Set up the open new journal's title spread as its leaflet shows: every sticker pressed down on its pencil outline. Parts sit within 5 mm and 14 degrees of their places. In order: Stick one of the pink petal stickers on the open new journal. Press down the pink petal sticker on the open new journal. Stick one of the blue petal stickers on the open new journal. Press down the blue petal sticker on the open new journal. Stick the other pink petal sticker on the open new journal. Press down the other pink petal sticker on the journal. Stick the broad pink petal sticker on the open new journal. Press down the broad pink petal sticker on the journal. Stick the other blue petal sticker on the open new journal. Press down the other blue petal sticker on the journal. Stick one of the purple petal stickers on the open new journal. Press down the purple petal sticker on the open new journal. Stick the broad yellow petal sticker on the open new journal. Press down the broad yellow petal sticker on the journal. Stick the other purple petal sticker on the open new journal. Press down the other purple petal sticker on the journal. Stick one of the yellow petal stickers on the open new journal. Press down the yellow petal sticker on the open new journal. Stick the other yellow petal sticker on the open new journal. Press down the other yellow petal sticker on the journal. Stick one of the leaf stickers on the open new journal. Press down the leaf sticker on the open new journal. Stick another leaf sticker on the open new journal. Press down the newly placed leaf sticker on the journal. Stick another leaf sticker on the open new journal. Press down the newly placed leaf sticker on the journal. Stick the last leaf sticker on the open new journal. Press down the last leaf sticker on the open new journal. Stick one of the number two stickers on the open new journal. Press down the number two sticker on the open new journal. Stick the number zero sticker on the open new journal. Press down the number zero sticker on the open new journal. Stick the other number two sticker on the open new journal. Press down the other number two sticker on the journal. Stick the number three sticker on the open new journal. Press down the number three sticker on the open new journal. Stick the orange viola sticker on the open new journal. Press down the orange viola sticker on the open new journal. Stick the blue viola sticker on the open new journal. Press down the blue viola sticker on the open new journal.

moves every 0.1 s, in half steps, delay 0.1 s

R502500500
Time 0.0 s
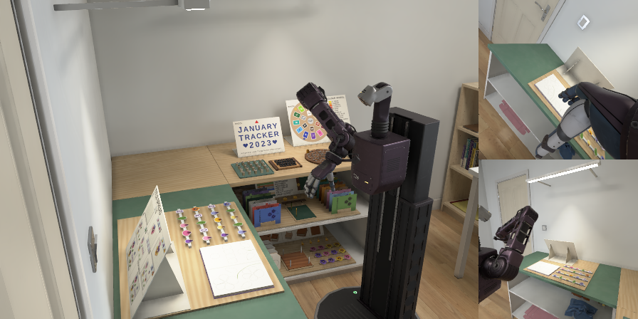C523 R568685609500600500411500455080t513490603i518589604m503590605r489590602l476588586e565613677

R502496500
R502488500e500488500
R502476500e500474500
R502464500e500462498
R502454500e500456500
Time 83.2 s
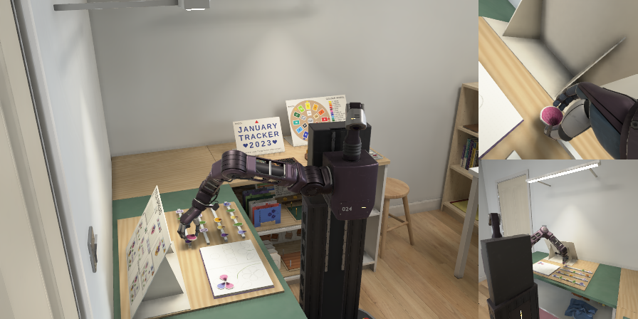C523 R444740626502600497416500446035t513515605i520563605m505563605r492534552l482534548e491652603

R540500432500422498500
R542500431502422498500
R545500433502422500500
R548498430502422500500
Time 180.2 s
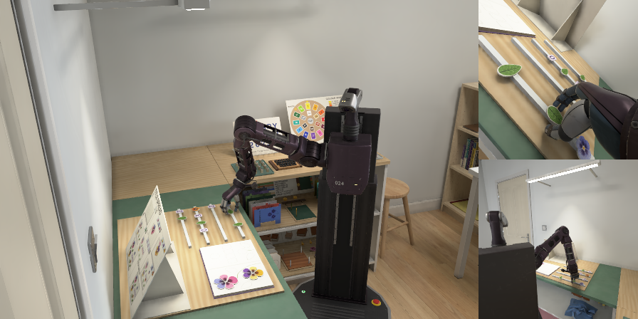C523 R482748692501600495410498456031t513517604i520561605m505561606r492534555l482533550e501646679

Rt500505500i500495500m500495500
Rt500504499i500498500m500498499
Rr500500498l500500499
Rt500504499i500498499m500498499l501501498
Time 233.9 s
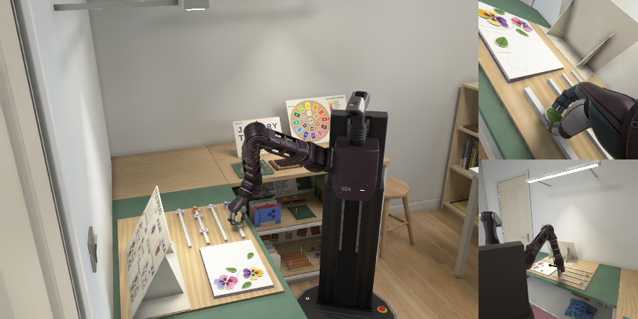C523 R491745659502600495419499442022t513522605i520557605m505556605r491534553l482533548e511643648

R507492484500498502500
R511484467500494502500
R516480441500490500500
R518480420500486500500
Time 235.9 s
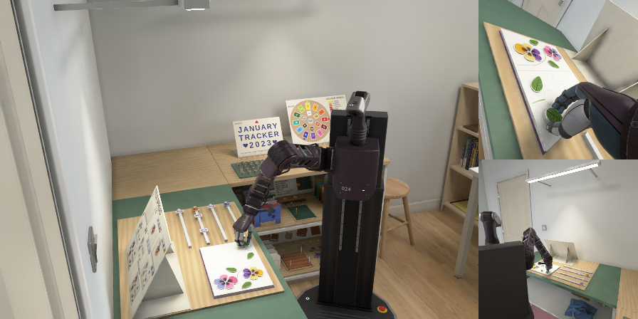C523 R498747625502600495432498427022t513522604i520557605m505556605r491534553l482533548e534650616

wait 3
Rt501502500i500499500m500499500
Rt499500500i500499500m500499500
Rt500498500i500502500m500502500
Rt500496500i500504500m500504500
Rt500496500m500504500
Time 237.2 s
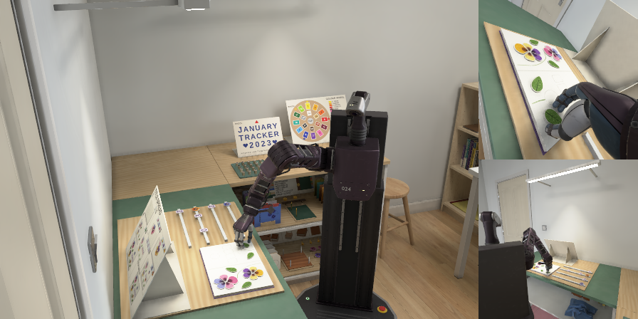C523 R498747625502600495432498427030t513518604i520561605m505561605r491534553l482533548e534650616

R506488507503500497500t500499500r500500501
R514488515510500490500t500501500r500500502l500500501
R517492521514500487500
R514496517512500489500l500500501
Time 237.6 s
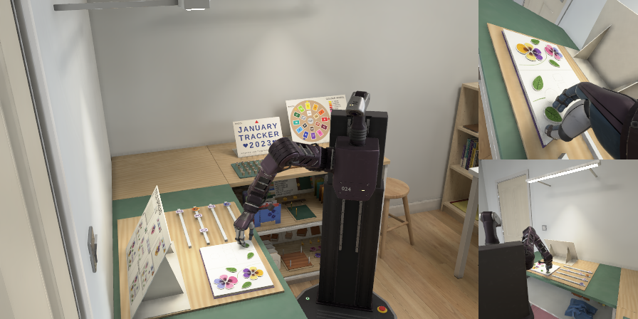C523 R499746626505600498432502427031t512516604i520561605m505561605r491534553l482533548e535648617

R508502510507500494500r500500501l501500501
R505512505503500497500
R504514501
Rl500500501
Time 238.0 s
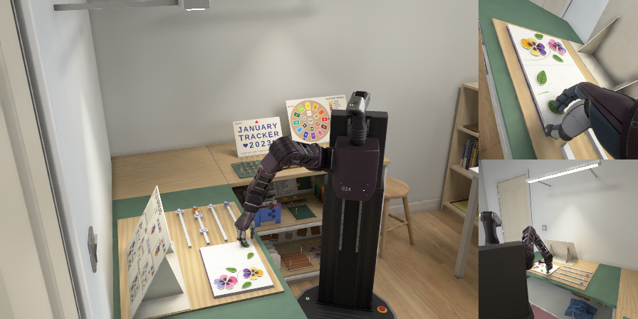C523 R501746629511599504432510427030t513517604i520560605m505560605r491534555l482533549e535647617

R502502502i500501500
R502492502
R502480502m500502501
R504470499m500501500
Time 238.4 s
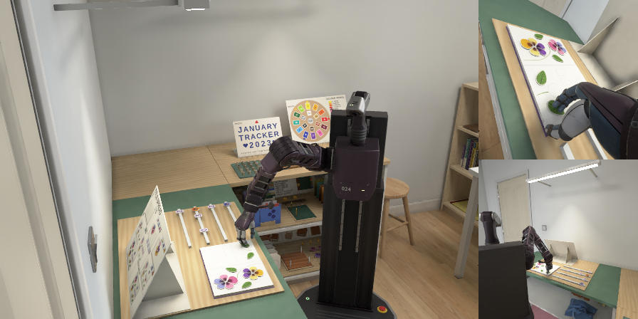C523 R501746629511599504432510427031t513517604i520561605m505561605r491534555l482533550e535647617

R504472499e509470512
R502480500
hold
hold
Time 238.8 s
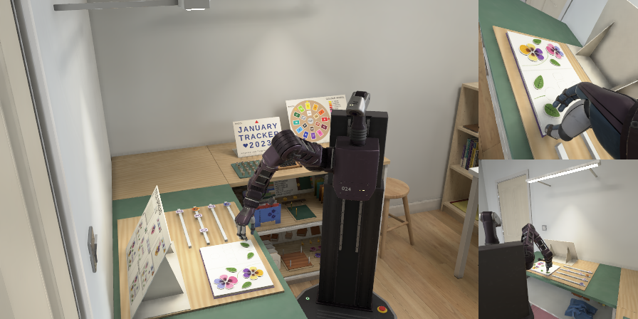C523 R501741629511599504432510427031t513517604i520561605m505562605r491534555l482533550e537641619

R502498500
hold
hold
R488490513500502500500t500495500i500505500m500505500
R471482527498506502500
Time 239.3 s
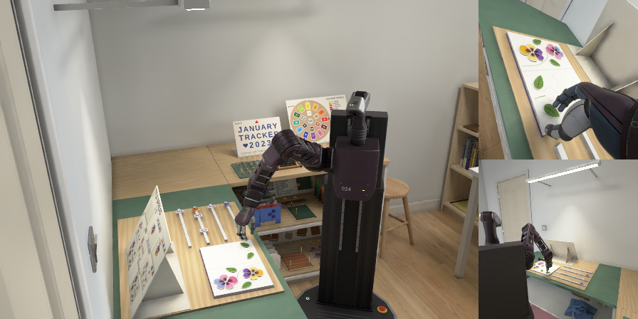C523 R501741629511599504432511427031t513517604i520561605m505562605r491534555l482533550e537641619

R447480548498510502500
R428484565498516502500e443496549
R411490579497520503500e428504563
R398496588497522505500e423516568
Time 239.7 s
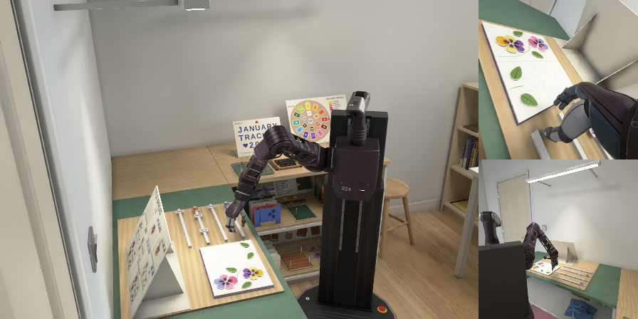C523 R491737637510599503428509432040t512513604i520566605m505566605r491534555l482533550e530639626

R392502595497522505500e425526569
R394504595497522505500e429534571
R392504595497524507500e436538571
R392502595497524507500e442542570
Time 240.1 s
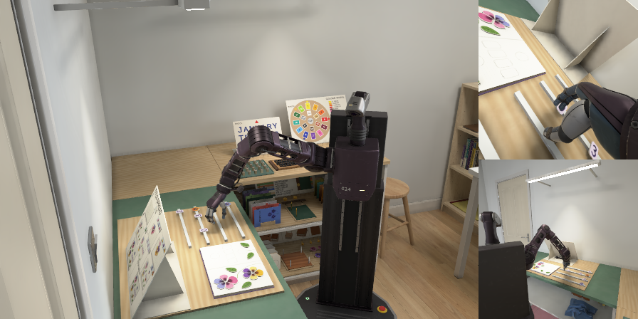C523 R469738656508600499418506443041t512513604i520566605m505567605r491534555l482533550e515644640

R391504593497524507500e446548573
R393506593497522507500e451554576
R393508591499524506500e455560577
R398512588499522506500
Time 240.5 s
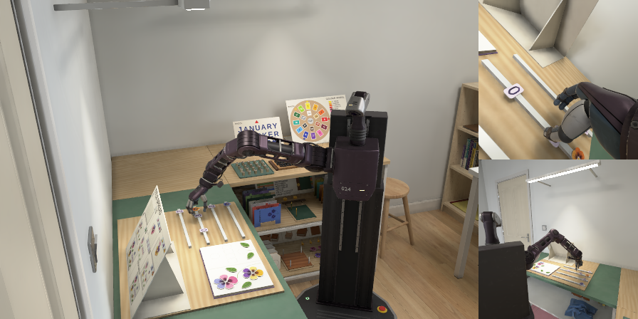C523 R444739678504600496409502459041t512513604i520566605m505567605r491534555l482533550e504653656

R414516574499520506500
R431520558499516506500
R453518537499510506500
R472514520499506504500
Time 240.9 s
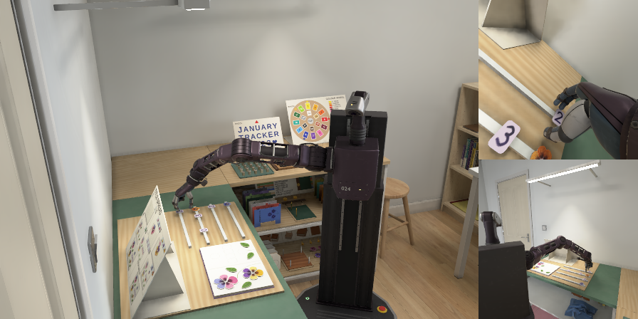C523 R428743693502600495404500471041t512513604i520566605m505567605r491534555l482533550e498666670

R486508509
R495504503
hold
hold
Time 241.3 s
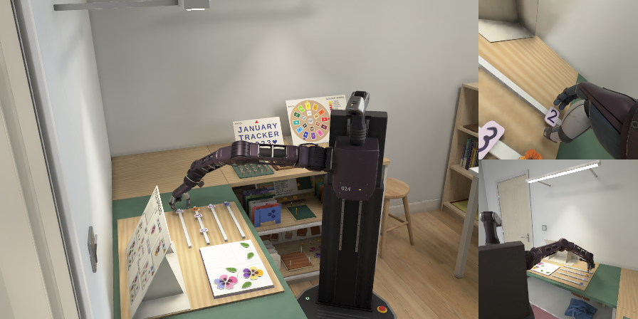C523 R425745695500600494404499473041t512513604i520566605m505567605r491534555l482533550e497671675

R502498498
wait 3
R496504499
R490510500500500502500
R492514500
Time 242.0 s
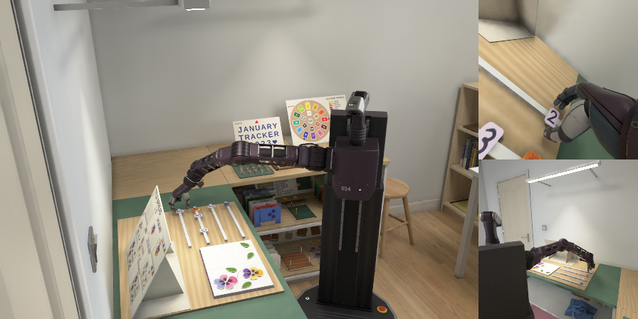C523 R424745695500600494404499472041t512513604i520566605m505567605r491534555l482533550e497671675

R498514500
R502510500
hold
hold
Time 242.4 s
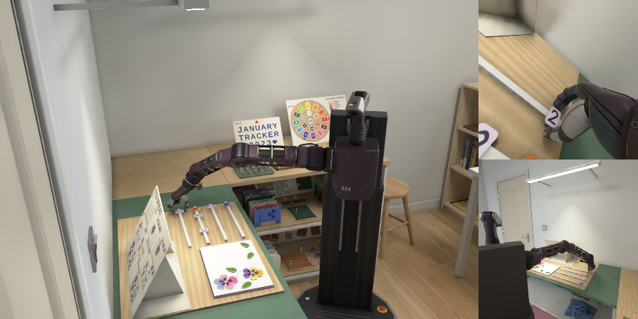C523 R423748695499600495404498473041t512513604i520566605m505567605r491534555l482533550e496674678

hold
R503498497t500506500i500495500m500495500
hold
R503498497500502500500t500506500i500495500m500495500
Rt500501500i499500500m500499500
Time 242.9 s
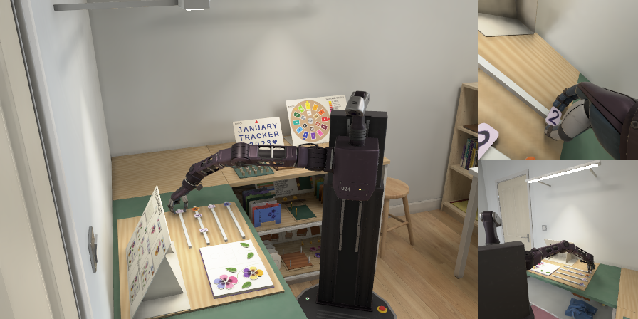C523 R423749695499600495404498473033t512516605i520562605m505562605r491534555l482533550e496674678

Rt500503500i499500500r500500499l501500499
Rl501500498
Rt501504500i500499500m500499500r500500498
Rt501504499l500500498
hold
Rr500500499
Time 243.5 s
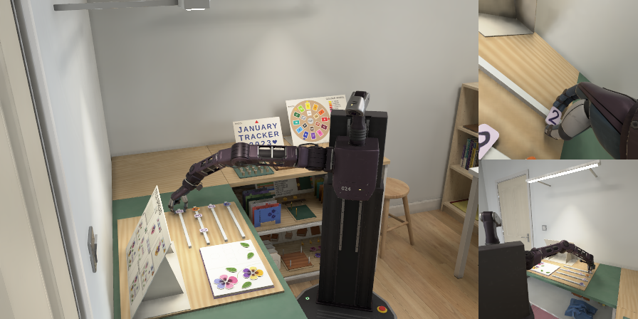C523 R423748695499600495404498473032t512517605i519561605m505561605r491534553l482533548e496674677

R504494499i500498500m500498500
R504488499t500503500
R504482499m500498499
R504480499
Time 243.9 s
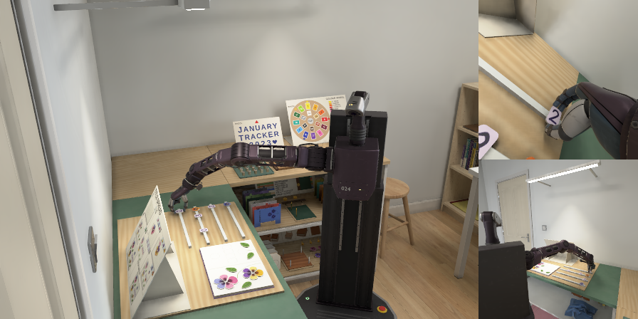C523 R423748695499600495404498473031t513517604i520562605m505561606r491534553l482533548e496673677

R503484497
hold
hold
hold
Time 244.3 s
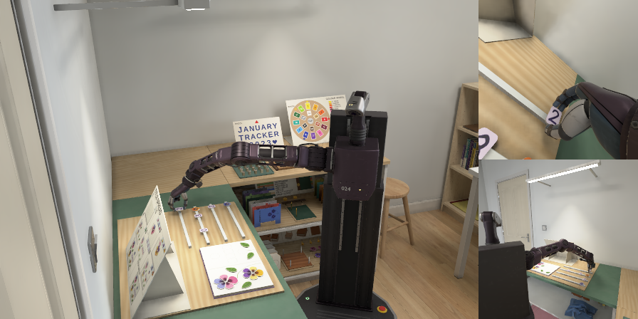C523 R423745695499600495404498473031t513517605i520561605m505561605r491534553l482533548e497672676

hold
hold
R504500499
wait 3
R507490484500502500500
R513480466500506500500
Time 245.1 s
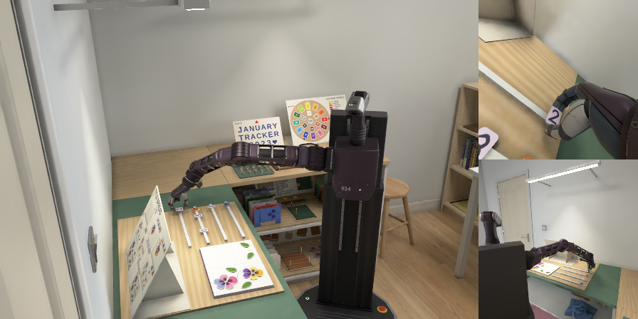C523 R423745695499600495404498473031t513517605i520561605m505561605r491534553l482533548e497672676

R522470440500512500500
R530470420500516500500e518448424
R539474397500520500500e530442410
R547480385500522500500e538446404
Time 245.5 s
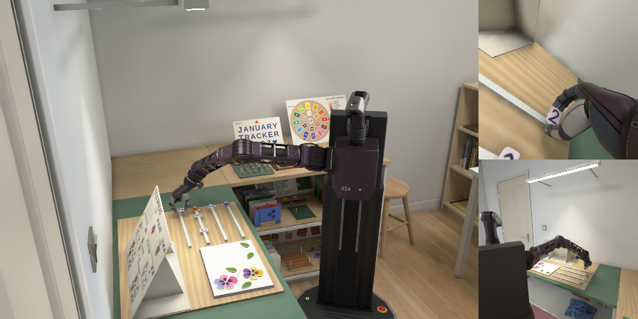C523 R426741684499600494402498481031t513517605i520561605m505561605r491534553l482533548e499664664

R554486380500520498500e546454402
R559492383502518498500e551466407
R563494384500516498500
R569496385500514500500
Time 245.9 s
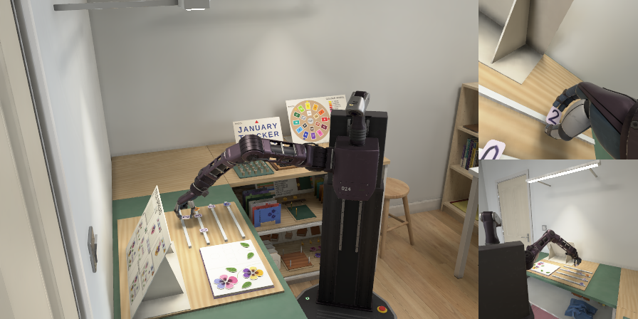C523 R436738661498600494400498495031t513517605i520561605m505561605r491534553l482533548e508654644

R572498388500508500500
R577500391
R581500394
R585502400500496498500
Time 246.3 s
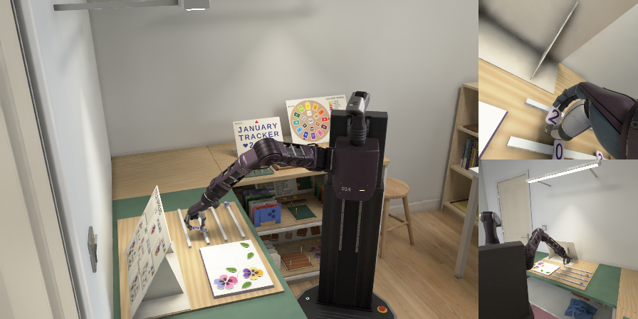C523 R448737640497600495400497502031t513517605i520561605m505561605r491534553l482533548e522651625

R587506401500490498500
R588508405500484500500e579502450
R589512411500478500500e582510454
R587516420500474500500
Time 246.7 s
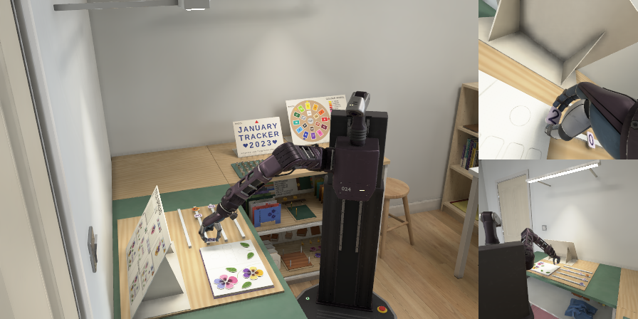C523 R467739617498600495400498496031t513517605i520561605m505561605r491534553l482533548e540651612

R576524434500474498500
R563526450500476498500e541516481
R542522468500482498500e517506492
R526518480500488500500e505502497
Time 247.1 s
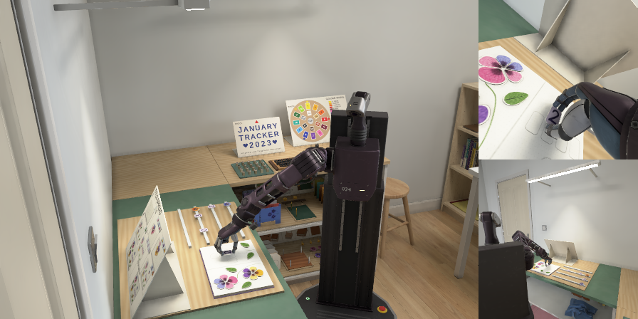C523 R482743602499600495402498478031t513517605i520561605m505561605r491534553l482533548e553655605

R514514491e498506498
R507512496e492504502
R502508502e490502502
R500506502e490500502
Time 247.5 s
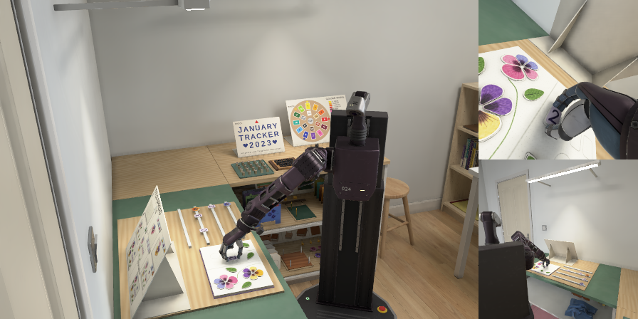C523 R485747599500600495404498473031t513517605i520561605m505561605r491534553l482533548e554656604

Re492500502
hold
hold
hold
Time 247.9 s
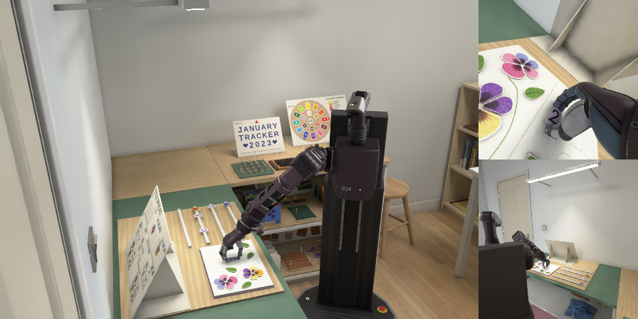C523 R485747599500600495404498473031t513517605i520561605m505561605r491534553l482533548e553656605

hold
Rt499502500i500499500m500499500
Rt499500500i500499500m500499500
Rt500498500i500502500m500502500
Rt500496500i500504500m500504500
Rt500496500
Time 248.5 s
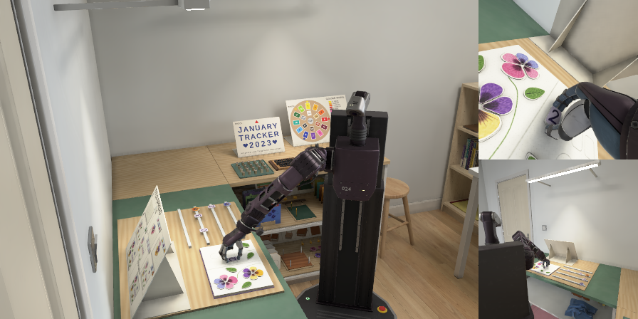C523 R485747599500600495404498473033t513517605i520562606m505562605r491534553l482533548e553656605

Rm500502500
Rt500496500
hold
R502496502
R502490502t500497500
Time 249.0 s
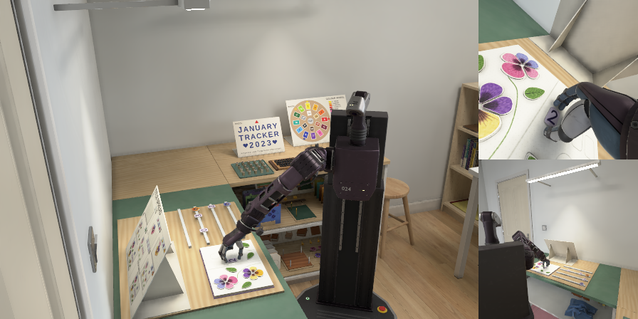C523 R485747599500600495404498473039t513513604i520565606m505565605r491534553l482533548e553656605

R511486504501500496500t500499500i500501500
R524488509503500487500t500501500r500500502l500500501
R531492512504500483500
R527494511505500485500m500501500
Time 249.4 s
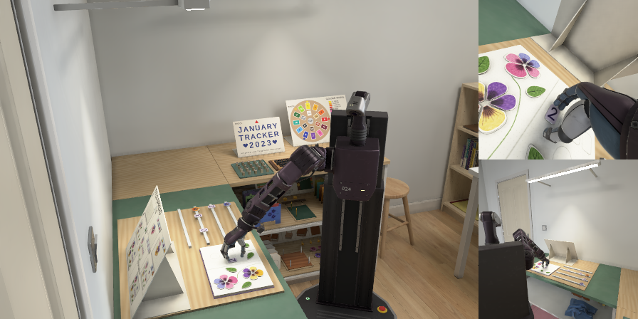C523 R488746601505600496404504473041t513512605i520566606m505565605r491534553l482533548e552652607

R519500504502498489500r500500501l500500501
R511510502r500500501
R504514501l501500501
hold
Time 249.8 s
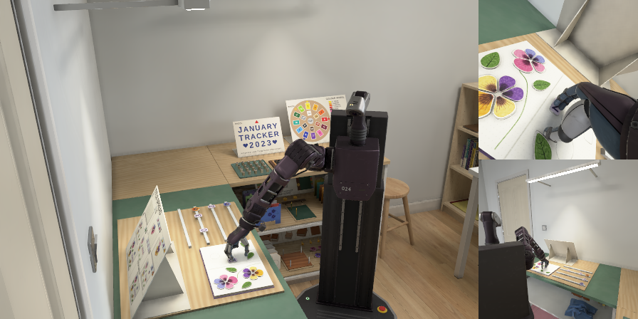C523 R491746601511599497404510472040t513513605i520566605m505565605r492534555l482533549e548647610

R502502502
R502492502
R500480502m500500501
R500470502i500499500
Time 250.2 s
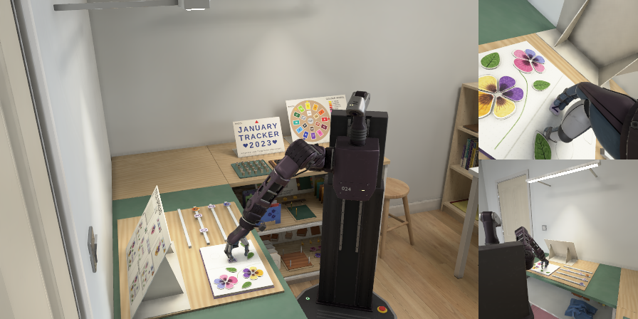C523 R491746601511599498404510472041t513513605i520566606m505566605r492534555l482533550e548647610

R502470502
R504480501
R502490500
hold
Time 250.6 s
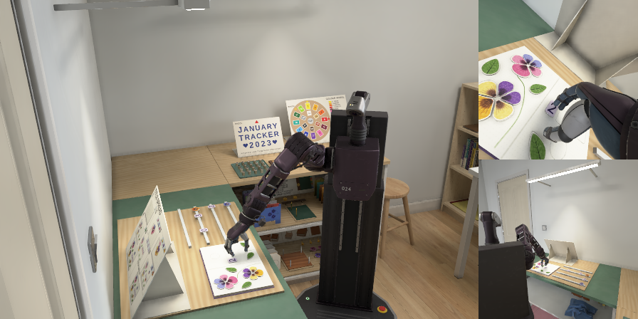C523 R492741602511599498404510473040t513513605i520565606m505566606r492534555l482533550e548642613

hold
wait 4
R501498504
hold
hold
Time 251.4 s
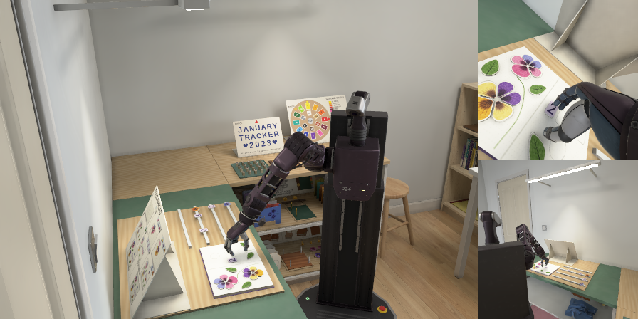C523 R491741602512599498404510473040t513513605i520565606m505566606r492534555l482533550e548641613

hold
R493492514i500501500m500501500
R482484530500502502500
R466482552499502504500
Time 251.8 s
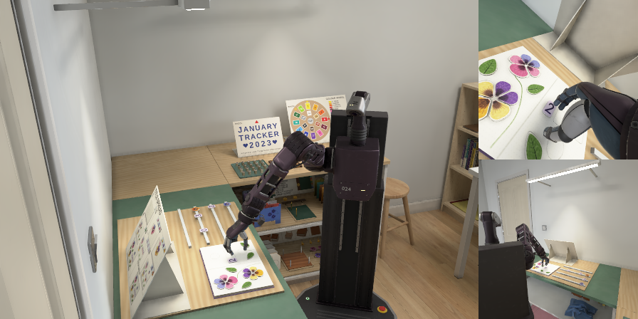C523 R491740602511599498404510473040t513513605i520565606m505566606r492534555l482533550e547641614

R454486571499500506500e465500518
R442492590499500506500e448508524
R434498600497500507500
R429504607497500507500
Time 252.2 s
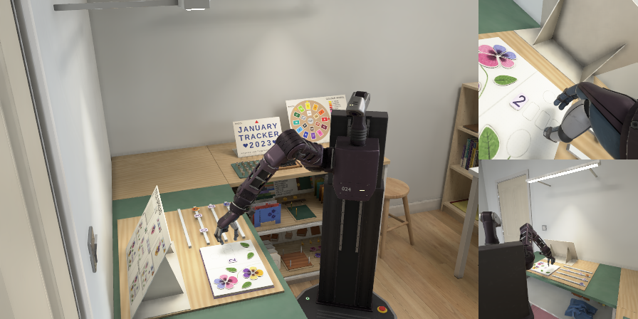C523 R480737618508600497404507473041t513513605i520566606m505566606r492534555l482533550e541641618

R429508607498500509500
R431512605498500509500e420532546
R435516598499500506500e422532554
R445520586499502506500e433534549
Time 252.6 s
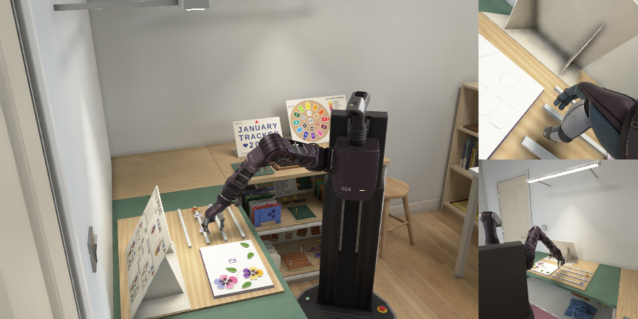C523 R465740640503600495404501473041t513513605i520566606m505566606r492534555l482533550e526646625

R458522569
R473518545499500504500
R485514526
R492508512
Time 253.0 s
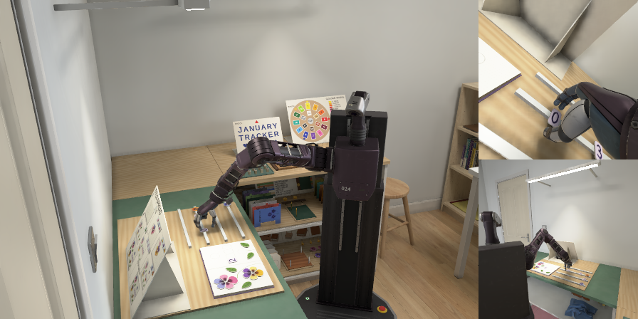C523 R457744652501600495404499473041t513513605i520566606m505566606r492534555l482533550e515652634

R497506507500502502500
R498502502
hold
hold
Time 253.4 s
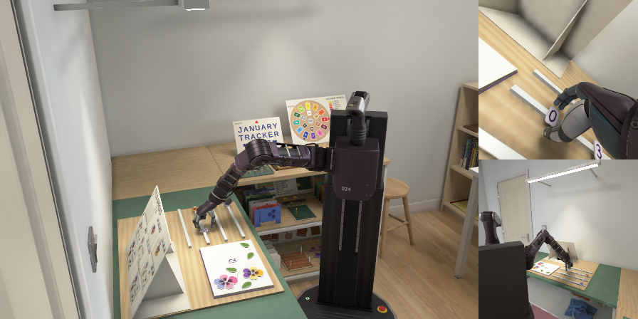C523 R456745654500600495404498473041t513513605i520566606m505566606r492534555l482533550e513655634

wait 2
R496504501
R490510502
R492514502
R496516501
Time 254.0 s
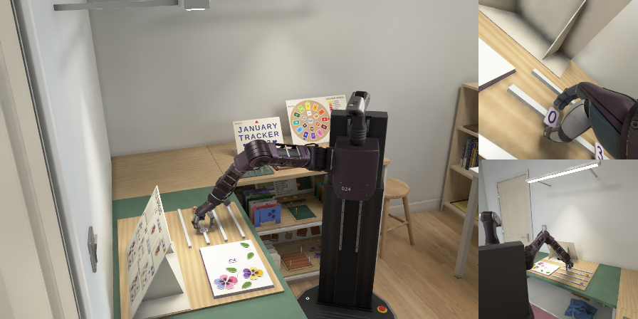C523 R454747654500600495404498473041t513513605i520566606m505566606r492534555l482533550e512656635

R500510500
hold
hold
hold
R502500500t500505500i500495500m500495500
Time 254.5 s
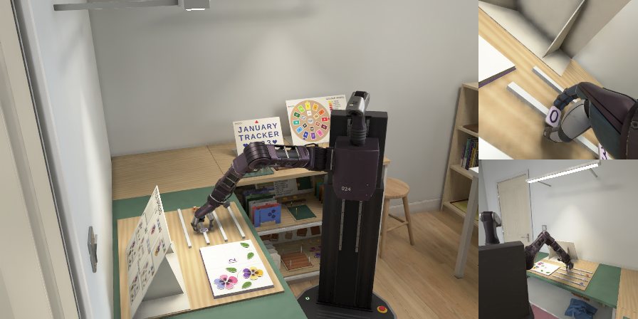C523 R454748654500600495404498474041t513513605i520566606m505566606r492534555l482533550e511658635

hold
Rt500505500i500495500m500494500
Rt500501500i500499500m500499500
Rt500503499i500498499m500498499r500500499
Rr500500498l500500499
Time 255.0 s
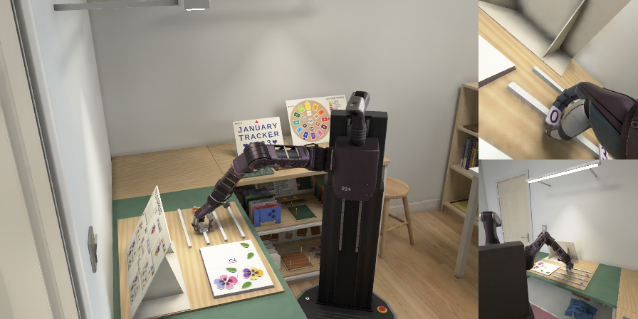C523 R454749654500600495404498474032t513517605i520562606m505562606r492534555l482533550e511658635

hold
Rt500503500i500498500l500500498
Rr500501499
R502498500
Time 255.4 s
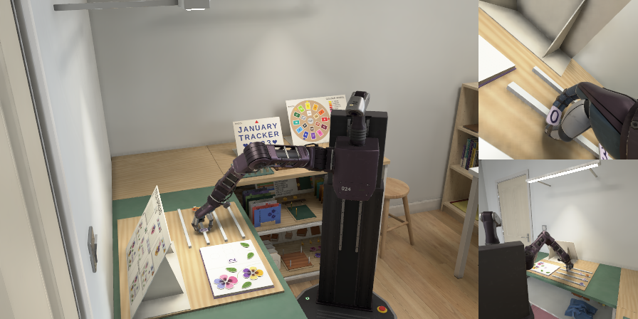C523 R454749654500600495404498474031t513517604i520561605m505561605r492534554l482533548e511658635

R502494500
R502488500
R502482500
R502480502
